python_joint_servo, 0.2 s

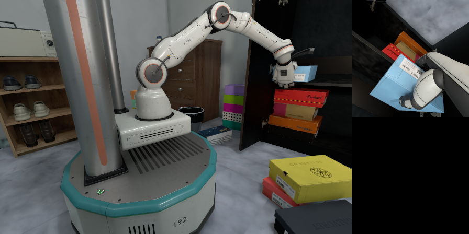R joints 11 48 65 -120 -31 -57, 984 -79 541, 96 27 -1, 0 0 -100, 85, tips 21 14 177, 30 119 178, 6 120 178, -17 120 173, -41 122 155. Torso joints 6. Base. Camera -168 -627 614, 45 84 -31, 88 -48 -4
arm.servo_j([0.189, 0.838, 1.129, -2.102, -0.546, -1.003])
arm.gripper.move(0.085)
arm.move_thumb(0.021, 0.014, 0.177)
arm.move_index(0.030, 0.119, 0.178)
arm.move_middle(0.006, 0.120, 0.178)
arm.move_ring(-0.017, 0.120, 0.173)
arm.move_little(-0.041, 0.122, 0.155)
torso.move(0.006)
base.move(0.000, 0.000, 0.000)

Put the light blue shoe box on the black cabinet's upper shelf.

arm.servo_j([0.189, 0.842, 1.136, -2.068, -0.535, -1.042])
arm.gripper.move(0.069)
arm.move_thumb(0.021, 0.056, 0.170)
arm.move_index(0.030, 0.096, 0.176)
arm.move_middle(0.006, 0.108, 0.176)
arm.move_ring(-0.018, 0.114, 0.173)
arm.move_little(-0.040, 0.122, 0.155)
